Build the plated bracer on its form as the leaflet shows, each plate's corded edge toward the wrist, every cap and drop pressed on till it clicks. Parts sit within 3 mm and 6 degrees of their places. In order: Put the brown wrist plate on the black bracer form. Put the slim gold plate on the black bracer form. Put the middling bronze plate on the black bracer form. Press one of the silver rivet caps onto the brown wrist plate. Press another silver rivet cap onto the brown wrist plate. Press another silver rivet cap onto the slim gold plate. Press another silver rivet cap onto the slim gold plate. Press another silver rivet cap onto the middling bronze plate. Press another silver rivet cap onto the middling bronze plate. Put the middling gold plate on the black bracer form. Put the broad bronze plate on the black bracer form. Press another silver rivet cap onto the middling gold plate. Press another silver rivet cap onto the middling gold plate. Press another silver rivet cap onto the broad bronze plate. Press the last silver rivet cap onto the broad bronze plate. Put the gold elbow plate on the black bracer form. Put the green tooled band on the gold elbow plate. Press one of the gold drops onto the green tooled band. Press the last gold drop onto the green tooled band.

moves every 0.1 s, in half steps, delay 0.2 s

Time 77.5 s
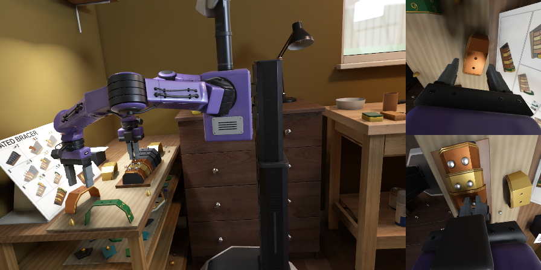C513 R422584534500600500400500505013e456508608 L388586477500600500406500535064e452507428

hold
R500506500
R500498500
hold
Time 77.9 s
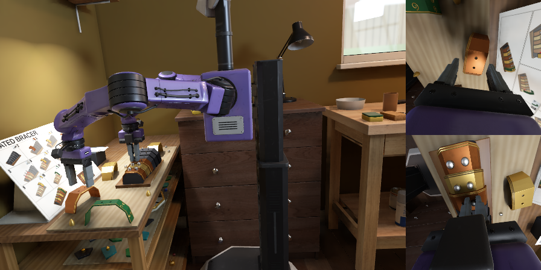C513 R422585534500600500400500505013e456509607 L389586477500600500406500535064e452507428

hold
hold
R500498500500500500510
R500498500500500500505
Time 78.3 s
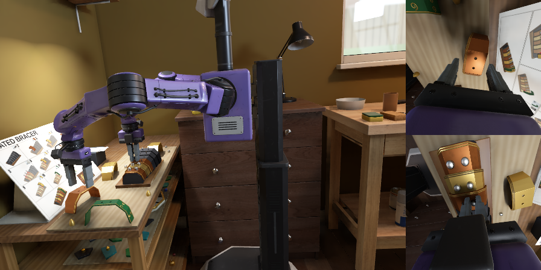C513 R422585534500600500400500505013e456508607 L388586477500600500406500535064e452507428

R500496500
R500490500
R501480503
R499460510500498500500e506486515
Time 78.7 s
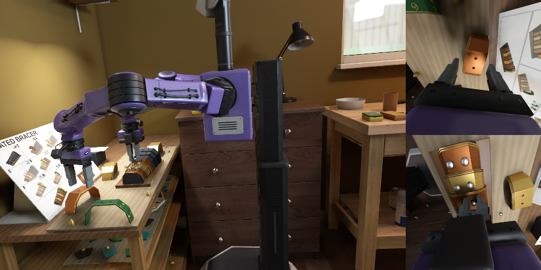C513 R422585534500600500400500505018e456508607 L388586477500600500406500535064e452507428

R495444521500496500508
R485444552500492500500
R473458582500488500500
R465476611500484500500e526502578
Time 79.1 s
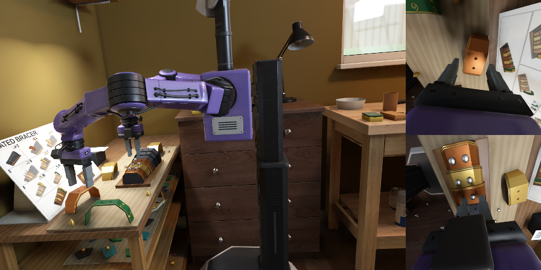C513 R421577537500600500400500503026e457505611 L388586477500600500406500535064e452507428

R459492628500482500500e532514587
R457504640500480500500e536522588
R457512642501480498500e538528582
R457522640501480498500e538530574
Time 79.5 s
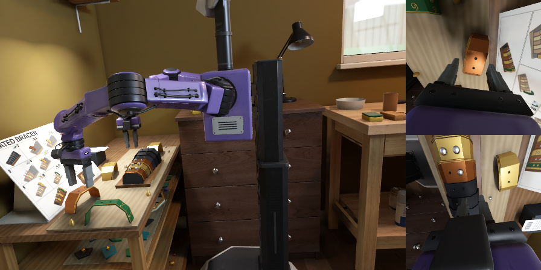C513 R414575555500600500400499494026e462506624 L388586477500600500406500535064e452507428

R460534632502480501500e534534562
R467560611502484501500e527542547
R476582585502488501500e517550531
R484592554e508550515
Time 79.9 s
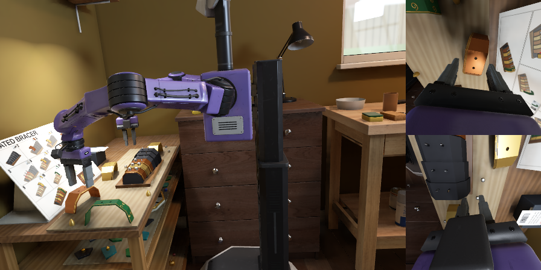C513 R408580576500600500402500483026e467511634 L388586477500600500406500535064e452507428

R492590529500496500500e501546504
R496572513e498536499 Le500500500
R501554504e497528497
R499532502
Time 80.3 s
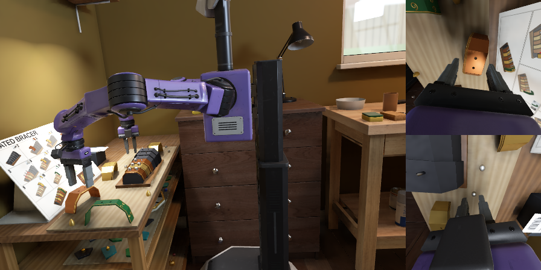C513 R405594583501600500402500480026e467519636 L388586477500600500406500535064e453507428

R500520500
R500508500
hold
hold
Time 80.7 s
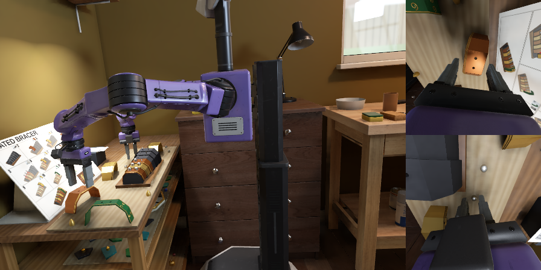C513 R405598583500600500402500480026e467521636 L388586477500600500406500535064e453507428

hold
R500512500
R498522499
R498528499
R500524500
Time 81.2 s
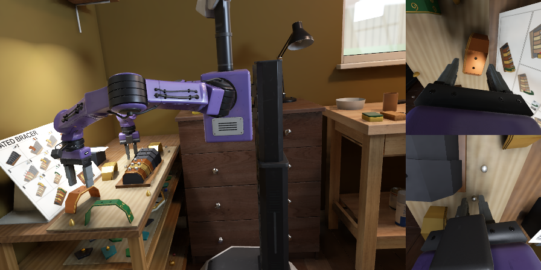C513 R405599583500600500402500480026e467522635 L388586477500600500406500535064e453507428

R500518500
hold
hold
hold
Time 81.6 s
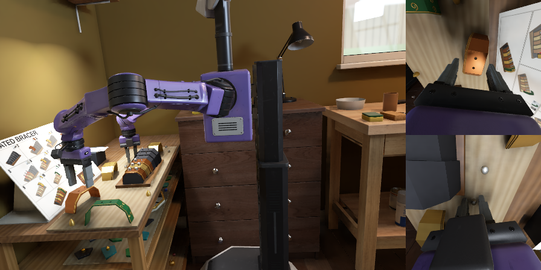C513 R405603583500600500402500480026e467523635 L388586477500600500406500535064e453507428

R500502500500500500483
hold
hold
hold
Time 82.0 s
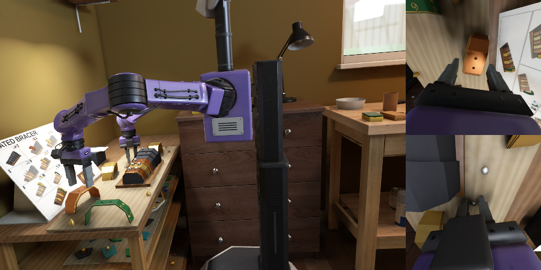C513 R405603583500600500402500480013e467523635 L388586477500600500406500535064e453507428

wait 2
R502500501500500500490
hold
R500498500
R500492500
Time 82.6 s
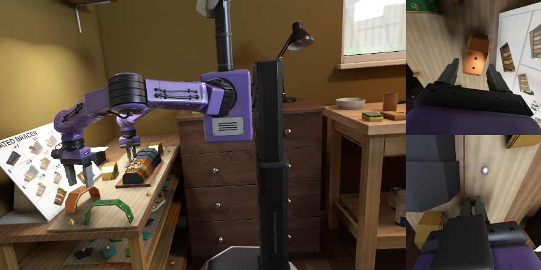C513 R405603583500600500402500480013e467523635 L388586477500600500406500535064e453507428

R500482500
R501454498
R501426496e504470508
R506398487500502500500e504452506
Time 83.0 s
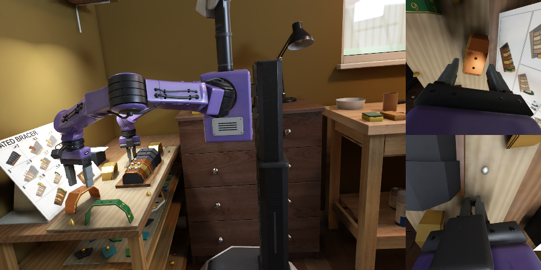C513 R405602583500600500402500480013e467522635 L388586477500600500406500535064e453507428

R513386475e502446501
R523392451500508500500e497442491
R534408425501510498500e489450477
R546434400501514498500
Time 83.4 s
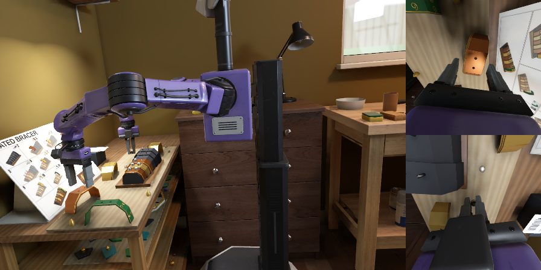C513 R406586581499600499402499480013e468514636 L388586477500600500406500535064e452507428

R551456384501516498500
R557476374500518500500
R560490370500520500500e467476434
R561498369500520500500
